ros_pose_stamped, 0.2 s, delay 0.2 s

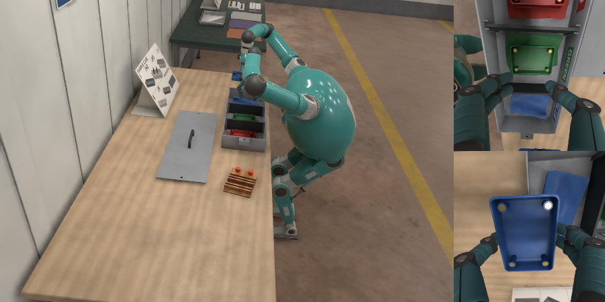R 399 -192 162, 0 -1 -100, 1 100 -1, 79, tips 0 -52 145, 12 44 146, -12 44 146. L 361 68 167, 0 -1 -100, 100 -1 0, 50, tips 0 34 146, 12 -33 146, -12 -34 147. Base. Camera 417 1869 1087, 1 -81 -58, -99 -8 8
right_pose: {position: {x: 0.3989, y: -0.1915, z: 0.1624}, orientation: {x: 0.003, y: 1.000, z: -0.005, w: 0.001}}
right_gripper: {position: 0.0791}
right_thumb: {thumb_x: 0.0000, thumb_y: -0.0519, thumb_z: 0.1453}
right_index: {index_x: 0.0115, index_y: 0.0444, index_z: 0.1461}
right_middle: {middle_x: -0.0115, middle_y: 0.0442, middle_z: 0.1461}
left_pose: {position: {x: 0.3606, y: 0.0681, z: 0.1666}, orientation: {x: 0.710, y: 0.705, z: -0.004, w: 0.005}}
left_gripper: {position: 0.0503}
left_thumb: {thumb_x: 0.0000, thumb_y: 0.0341, thumb_z: 0.1456}
left_index: {index_x: 0.0115, index_y: -0.0331, index_z: 0.1465}
left_middle: {middle_x: -0.0115, middle_y: -0.0335, middle_z: 0.1469}
base: {forward: 0.0000, left: 0.0000, turn_left: 0.000}

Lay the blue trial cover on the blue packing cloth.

right_pose: {position: {x: 0.3778, y: -0.1317, z: 0.1423}, orientation: {x: 0.009, y: 1.000, z: -0.002, w: -0.002}}
right_gripper: {position: 0.0637}
right_thumb: {thumb_x: 0.0000, thumb_y: -0.0299, thumb_z: 0.1443}
right_index: {index_x: 0.0115, index_y: 0.0274, index_z: 0.1441}
right_middle: {middle_x: -0.0115, middle_y: 0.0272, middle_z: 0.1441}
left_pose: {position: {x: 0.3952, y: 0.1115, z: 0.1665}, orientation: {x: 0.704, y: 0.710, z: -0.002, w: 0.002}}
left_gripper: {position: 0.0504}
left_thumb: {thumb_x: 0.0000, thumb_y: 0.0344, thumb_z: 0.1453}
left_index: {index_x: 0.0115, index_y: -0.0336, index_z: 0.1465}
left_middle: {middle_x: -0.0115, middle_y: -0.0336, middle_z: 0.1467}
base: {forward: -0.0001, left: 0.0000, turn_left: 0.000}
